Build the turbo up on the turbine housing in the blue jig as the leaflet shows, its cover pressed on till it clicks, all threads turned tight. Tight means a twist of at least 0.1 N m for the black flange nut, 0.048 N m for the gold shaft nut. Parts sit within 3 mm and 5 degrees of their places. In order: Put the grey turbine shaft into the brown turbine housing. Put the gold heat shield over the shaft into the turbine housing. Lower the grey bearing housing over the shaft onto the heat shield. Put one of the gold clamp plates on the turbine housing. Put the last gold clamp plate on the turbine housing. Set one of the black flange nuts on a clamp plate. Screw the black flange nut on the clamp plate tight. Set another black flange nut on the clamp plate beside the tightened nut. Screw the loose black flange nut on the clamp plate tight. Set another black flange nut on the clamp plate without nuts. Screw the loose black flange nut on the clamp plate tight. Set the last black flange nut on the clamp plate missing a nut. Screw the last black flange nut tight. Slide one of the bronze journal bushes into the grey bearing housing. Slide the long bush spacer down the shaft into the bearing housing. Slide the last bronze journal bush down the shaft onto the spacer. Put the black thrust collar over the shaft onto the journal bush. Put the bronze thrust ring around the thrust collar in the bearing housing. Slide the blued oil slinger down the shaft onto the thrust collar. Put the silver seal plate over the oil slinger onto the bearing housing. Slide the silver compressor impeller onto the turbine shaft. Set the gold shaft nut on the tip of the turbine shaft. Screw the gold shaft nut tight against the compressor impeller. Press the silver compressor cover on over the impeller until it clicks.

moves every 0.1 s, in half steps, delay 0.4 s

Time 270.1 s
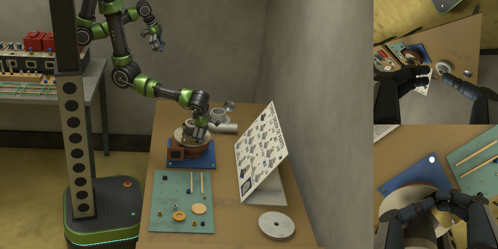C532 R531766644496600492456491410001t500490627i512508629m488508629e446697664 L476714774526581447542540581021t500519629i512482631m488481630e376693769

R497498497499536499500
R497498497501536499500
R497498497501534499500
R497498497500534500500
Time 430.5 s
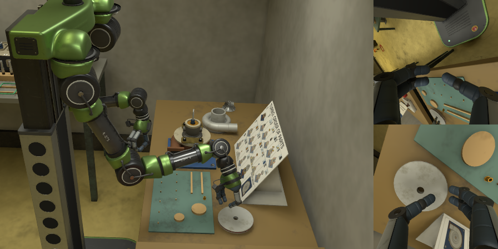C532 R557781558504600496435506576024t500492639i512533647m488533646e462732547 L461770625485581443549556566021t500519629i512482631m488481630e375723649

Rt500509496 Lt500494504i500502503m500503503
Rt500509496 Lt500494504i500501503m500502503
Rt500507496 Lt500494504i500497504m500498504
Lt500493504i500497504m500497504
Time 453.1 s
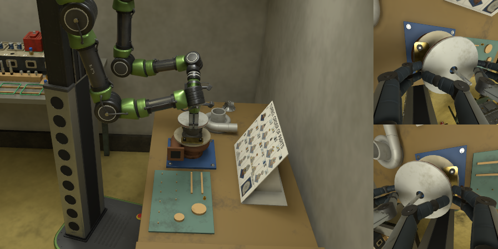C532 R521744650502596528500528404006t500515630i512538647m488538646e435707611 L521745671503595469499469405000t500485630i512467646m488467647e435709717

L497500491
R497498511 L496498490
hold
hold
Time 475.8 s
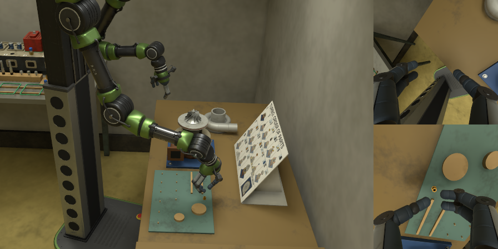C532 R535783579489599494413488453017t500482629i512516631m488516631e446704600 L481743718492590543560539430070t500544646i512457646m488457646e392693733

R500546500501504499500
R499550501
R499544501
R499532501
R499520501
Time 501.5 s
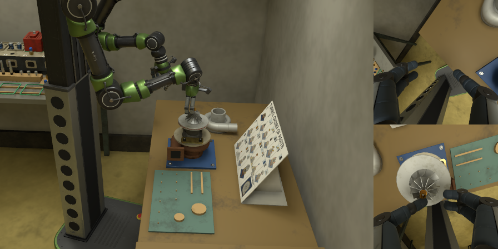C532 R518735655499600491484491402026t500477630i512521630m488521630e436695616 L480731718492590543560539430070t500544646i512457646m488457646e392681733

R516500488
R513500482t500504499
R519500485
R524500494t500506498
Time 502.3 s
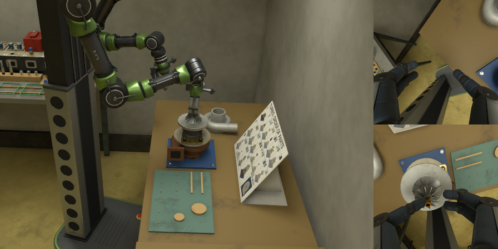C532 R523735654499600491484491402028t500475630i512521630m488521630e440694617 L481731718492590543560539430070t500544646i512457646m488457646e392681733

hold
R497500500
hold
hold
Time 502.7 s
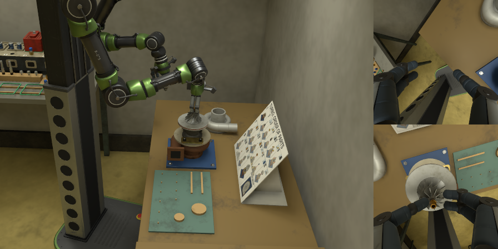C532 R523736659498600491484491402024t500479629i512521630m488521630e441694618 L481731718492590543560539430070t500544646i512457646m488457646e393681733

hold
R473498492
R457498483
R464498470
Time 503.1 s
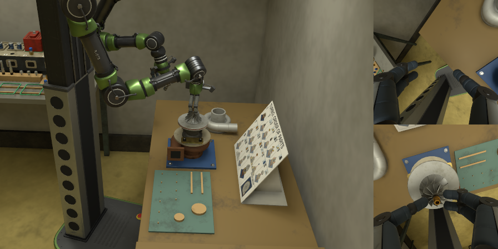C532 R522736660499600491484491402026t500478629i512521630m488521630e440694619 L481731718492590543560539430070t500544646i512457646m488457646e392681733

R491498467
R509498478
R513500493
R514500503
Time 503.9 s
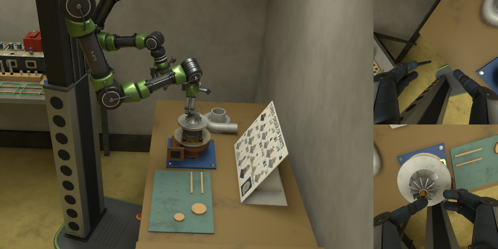C532 R518735655498600491484491402026t500478630i512521630m488521630e436695616 L480731718492590543560539430070t500544646i512457646m488457646e392681733

R518500484t500503499
R522500485t500505498
R526500492t500506498
R505500523t500506498
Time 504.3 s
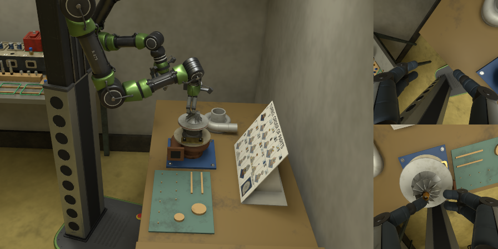C532 R520735656499600491484491402028t500475630i512521630m488521630e438695617 L480731718492590543560539430070t500544646i512457646m488457646e392681733

R477500546t500502499
R448498529t500499500
R437498491
R462498467
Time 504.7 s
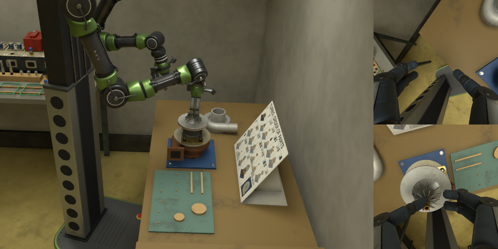C532 R524735654498600491484491402026t500477629i512521630m488521630e441694617 L481731718492590543560539430070t500544646i512457646m488457646e393681733

R495500469
R516500485
R518500499
R517500506t500500501
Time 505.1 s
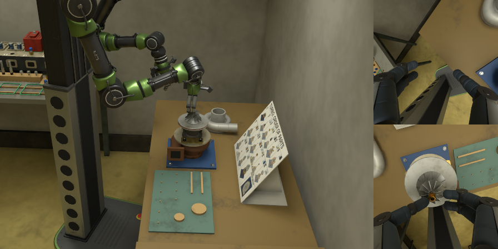C532 R519735658499600491484491402025t500479629i512521630m488521630e436695617 L481731718492590543560539430070t500544646i512457646m488457646e392681733

R517498506
R520498501t500499501
R521500494
R523500490t500497501
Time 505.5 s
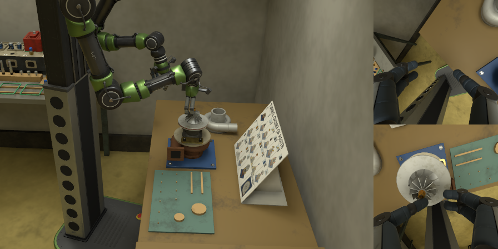C532 R518735655498600491484491402025t500478629i512521630m488521630e436695616 L480731718492590543560539430070t500544646i512457646m488457646e392681733

R524500488
R536500489t500497501
R545500496
R533500521t500498502
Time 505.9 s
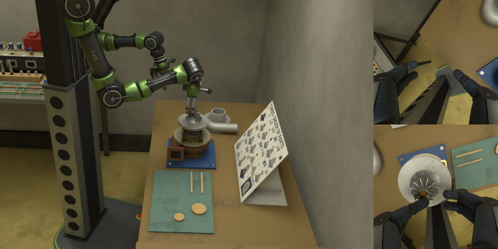C532 R519735655498600491485491402024t500480629i512521630m488521630e438695617 L480731718492590543560539430070t500544646i512457646m488457646e392681733

R514500542
R491500525
R464502490
R467500468t500500499
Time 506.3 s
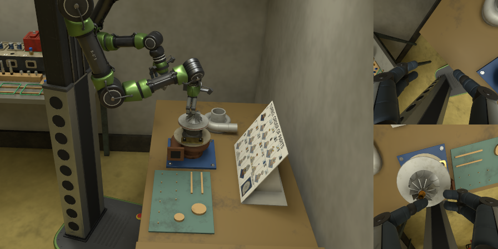C532 R519735655497600492486491401025t500478629i512521630m488521630e439694617 L479731718493590543560539430070t500544646i512457646m488457646e392681733

R490496471t500501499
R506496486
R511498500t500502499
R515500505
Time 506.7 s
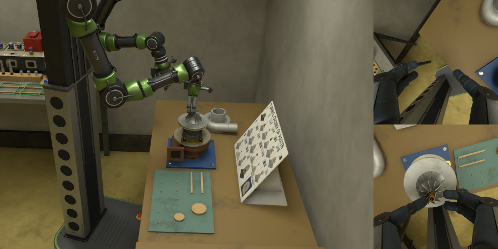C532 R520736658498600491484491402027t500476631i512521630m488521630e437695617 L482731718492590543560539430070t500544646i512457646m488457646e393681732

R518500505
R518500499
R521500494
R520500487
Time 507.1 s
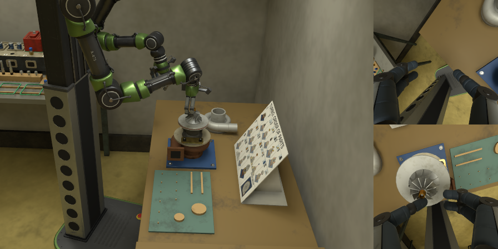C532 R518735655499600491484491402027t500477630i512521630m488521630e436695616 L480731718492590543560539430070t500544646i512457646m488457646e392681733

R520500484
R526500484t500504499
R529500493t500506498
R506500521t500506498
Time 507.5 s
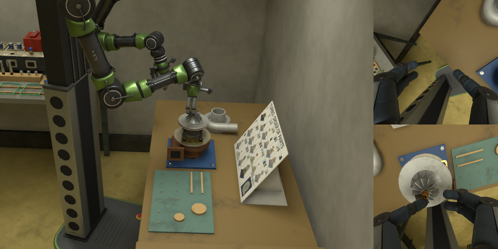C532 R520735656498600491485491402027t500477630i512521630m488521630e438695617 L480731718492590543560539430070t500544646i512457646m488457646e392681733

R474500546t500502499
R445498529t500499500
R437498491
R463498466t500499501
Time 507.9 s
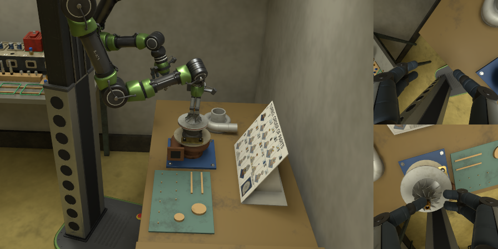C532 R524736654498600491484491402026t500477630i512521630m488521630e441694617 L481731718492590543560539430070t500544646i512457646m488457646e393681733

R498500469
R518500484
R518500499
R514500506
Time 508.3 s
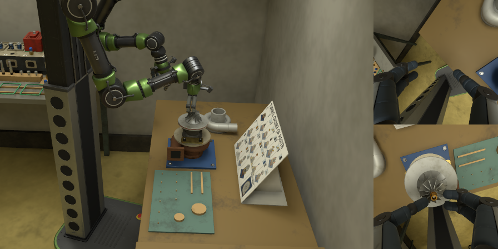C532 R518736658499600491484491402025t500479629i512521630m488521630e436695617 L481731718492590543560539430070t500544646i512457646m488457646e392681733

R515498505
R518498499
R521498494t500499500
R519500488
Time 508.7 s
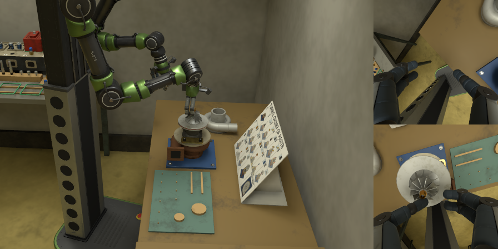C532 R518736654498600491484491402025t500478630i512521630m488521630e436695616 L481731718492590543560539430070t500544646i512457646m488457646e392681733

R518502484t500502499
R522502485t500504498
R524500494t500506498
R505498523t500506498
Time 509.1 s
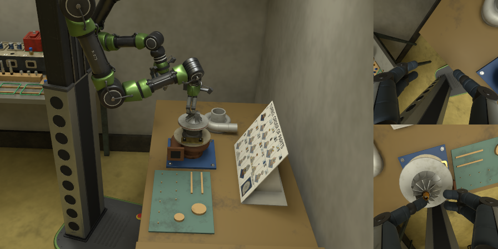C532 R520735656499600491484491402028t500476631i512521630m488521630e438695617 L480731718492590543560539430070t500544646i512457646m488457646e392681733

R477498546t500503499
R447498528t500500501
R437498491
R463500466
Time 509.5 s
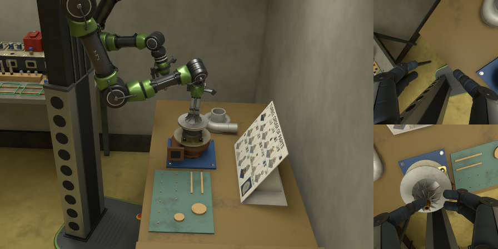C532 R524736654498600491484491402027t500477630i512521630m488521630e441694617 L481731718492590543560539430070t500544646i512457646m488457646e393681733

R498500469t500499500
R516500485
R517500501
R514500506
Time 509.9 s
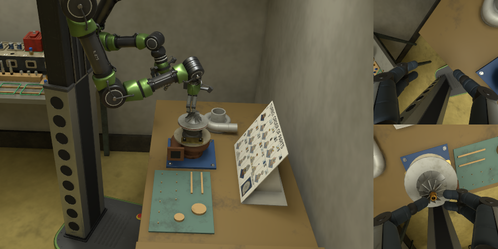C532 R518736658499600491484491402025t500479630i512521630m488521630e436695617 L481731718492590543560539430070t500544646i512457646m488457646e392681733

R517498506
R518498499
R521498494
R520498487
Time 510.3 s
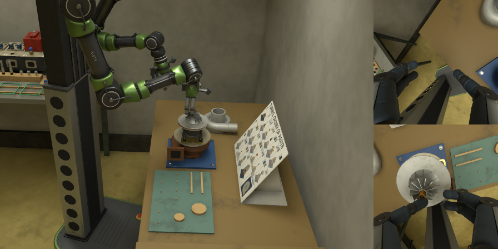C532 R518736655498600491484491402026t500478630i512521630m488521630e436695616 L480731718492590543560539430070t500544646i512457646m488457646e392681733

R519500485
R525500485t500505498
R527500494t500506498
R507500516t500506498
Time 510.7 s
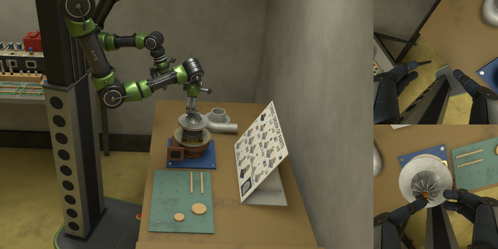C532 R520736656498600491484491402028t500476630i512521630m488521630e438695617 L480731718492590543560539430070t500544646i512457646m488457646e392681733

R483498538t500502499
R475498537t500499500
R484498523
hold
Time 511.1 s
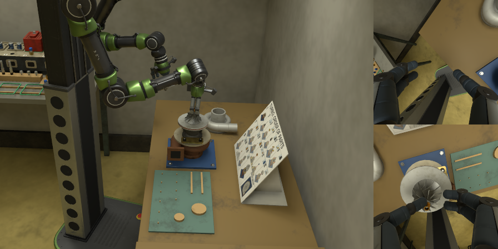C532 R524736654498600491484491402026t500477629i512521630m488521630e441694617 L481731718492590543560539430070t500544646i512457646m488457646e393681733

hold
hold
hold
hold
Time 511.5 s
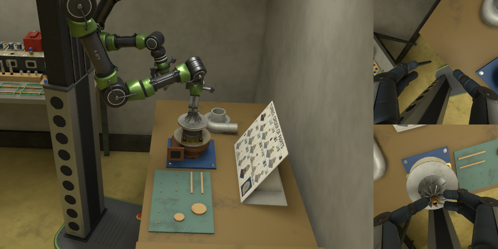C532 R522736659499600491484491402025t500479629i512521630m488521630e440694618 L481731718492590543560539430070t500544646i512457646m488457646e392681733

R473498492
R455498484
R464500473
R491498467
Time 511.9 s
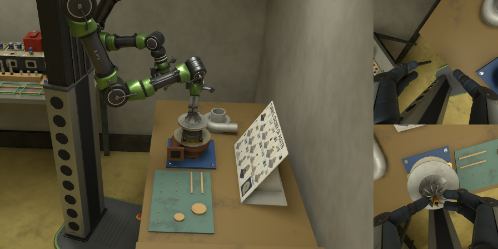C532 R522736659498600491484491402026t500478629i512521630m488521630e440694619 L481731718492590543560539430070t500544646i512457646m488457646e392681733

R509498478
R513500493
R514500503
R517498503
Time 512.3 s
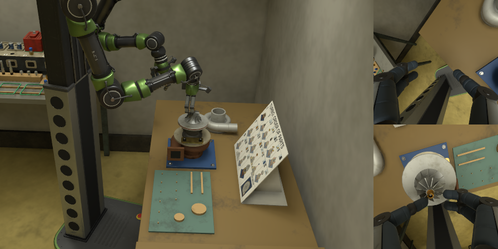C532 R517736657499600491484491402026t500478629i512521630m488521630e435695617 L481731718492590543560539430070t500544646i512457646m488457646e392681733

R518498499t500500501
R521498494
R516500488t500502500
R515500484t500504499
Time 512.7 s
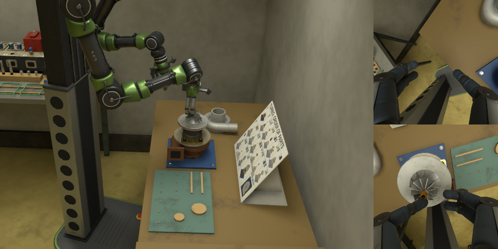C532 R519736655498600491484491402026t500478629i512521630m488521630e436695616 L480731718492590543560539430070t500544646i512457646m488457646e392681733

R519500485t500505498
R524500494t500506498
R505500523t500506498
R476498547t500502499
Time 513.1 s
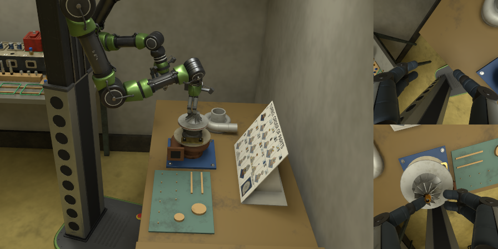C532 R521736655499600491484491402029t500474631i512521630m488521630e439695617 L480731719492590543560539430070t500544646i512457646m488457646e392681733

R448498529t500499500
R438498492
R463500466
R497500467
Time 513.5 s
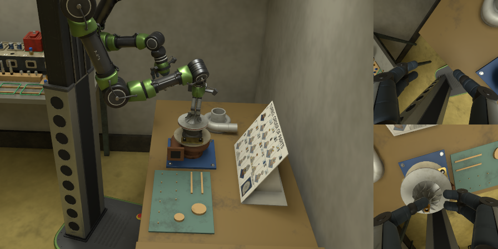C532 R525736654498600491483491402024t500479629i512521630m488521630e441694618 L481731718492590543560539430070t500544646i512457646m488457646e393681733

R516500485
R517500501
R514500506t500499500
R515498505
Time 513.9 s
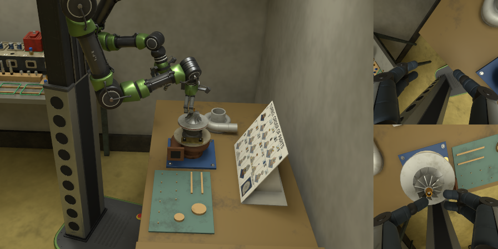C532 R517736656499600491483491402025t500479629i512521630m488521630e434696616 L481731718492590543560539430070t500544646i512457646m488457646e392681733

R520498501
R521498494t500498501
R523498490
R524498488
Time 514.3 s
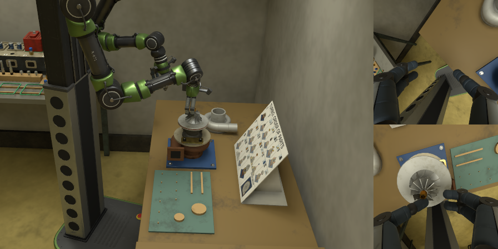C532 R519736655498600491484491402025t500479629i512521630m488521630e436695616 L481731718492590543560539430070t500544646i512457646m488457646e392681733

R537498490
R547498497t500499501
R535498522
R516498540
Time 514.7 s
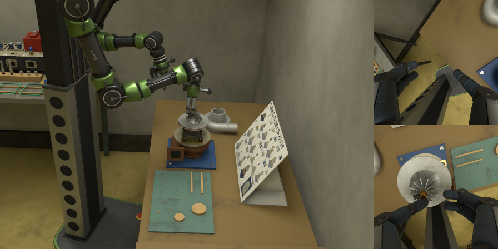C532 R519736655498600491485491402025t500478629i512521630m488521630e438695617 L480731718492590543560539430070t500544646i512457646m488457646e392681733

R492498524t500497502
R465502489t500497501
R467502468t500499500
R490496471t500501499
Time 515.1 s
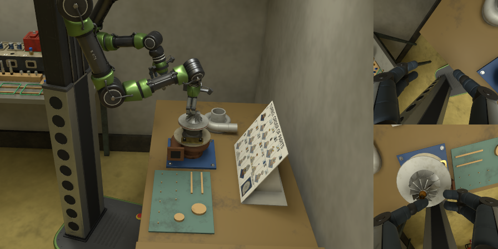C532 R519736655497600491486491401024t500480629i512521630m488521630e439694617 L479731718493590543560539430070t500544646i512457646m488457646e393681733

R505494487
R511496500
R515500505
R518500505
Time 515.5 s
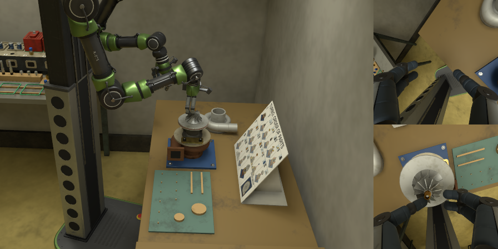C532 R518736656498600491484491402027t500477630i512521630m488521630e435696616 L482731718492590543560539430070t500544646i512457646m488457646e393681733

R520500501t500501500
R521500494
R520500487
R516500482
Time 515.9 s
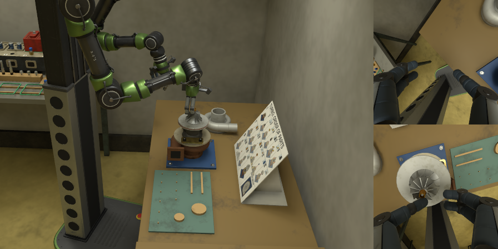C532 R519736655499600491484491402026t500478629i512521630m488521630e437695617 L480731718492590543560539430070t500544646i512457646m488457646e392681733

R522500485t500504498
R524500494t500506498
R505500523t500506498
R476498544t500502499
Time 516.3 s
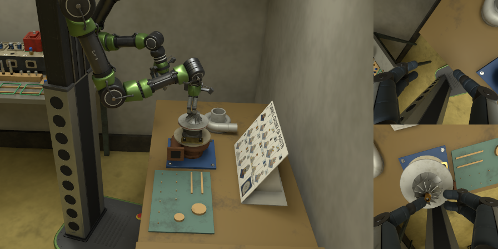C532 R521736656499600491484491402029t500475631i512521630m488521630e439695617 L480731719492590543560539430070t500544646i512457646m488457646e392681733

R447498528t500499500
R437498491
R463500466t500498501
R498500469
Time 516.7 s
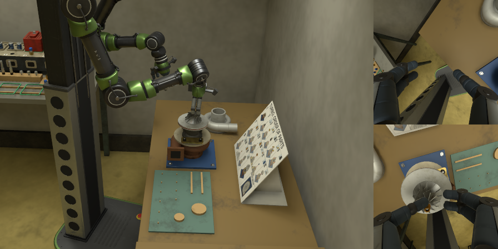C532 R525736655498600491483491402024t500479629i512521630m488521630e441694618 L481731718492590543560539430070t500544646i512457646m488457646e393681733

R516500485
R517500501
R514500506
R515498505
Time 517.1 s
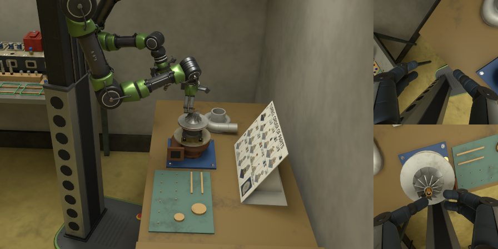C532 R516736656499600491483491402025t500479629i512521630m488521630e434696616 L481731718492590543560539430070t500544646i512457646m488457646e392681733

R518498499
R521498494
R522498488
R522500485
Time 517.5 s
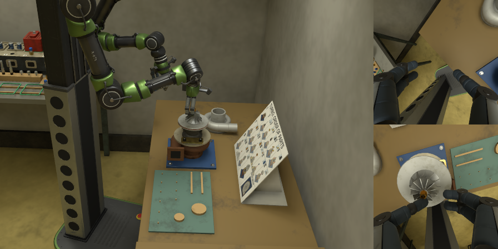C532 R519736655498600491484491402025t500478629i512521630m488521630e436695616 L481731718492590543560539430070t500544646i512457646m488457646e392681733

R527502485
R530502494t500506498
R506500521
R476498544t500502499
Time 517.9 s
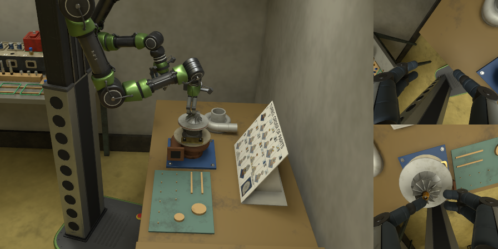C532 R520735655499600491485491402029t500475631i512521630m488521630e438695617 L480731718492590543560539430070t500544646i512457646m488457646e392681733

R447496528
R437496491t500499500
R462498467
R497500470
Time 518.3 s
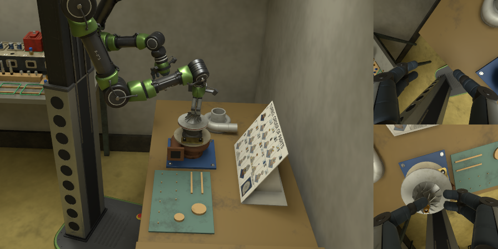C532 R525736655498600491483491402025t500478630i512521630m488521630e441694618 L481731718492590543560539430070t500544646i512457646m488457646e393681733

R516500485
R518500499
R515500505
R517500506
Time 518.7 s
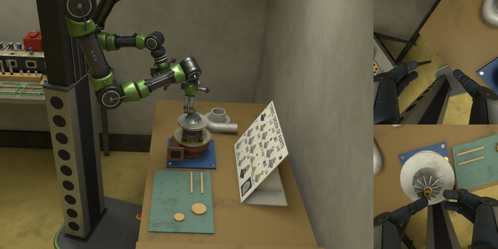C532 R516736656499600491483491402025t500478629i512521630m488521630e434696616 L480731718492590543560539430070t500544646i512457646m488457646e392681733

R520500501
R521500494t500499501
R522498488
R525498485
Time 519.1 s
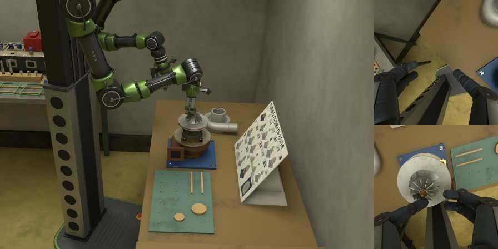C532 R519736655498600491484491402025t500478629i512521630m488521630e436695616 L481731718492590543560539430070t500544646i512457646m488457646e392681733

R536500489t500499501
R547502495
R535502514
R521500532499506496500t500500501
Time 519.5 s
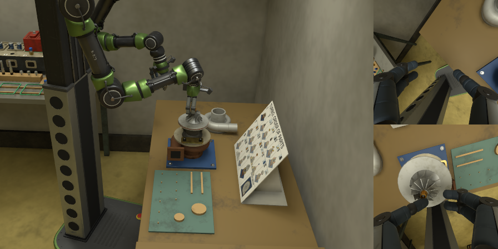C532 R519736655498600491485491402025t500478629i512521630m488521630e438695617 L480731718492590543560539430070t500544646i512457646m488457646e392681733

R516500532
hold
hold
hold
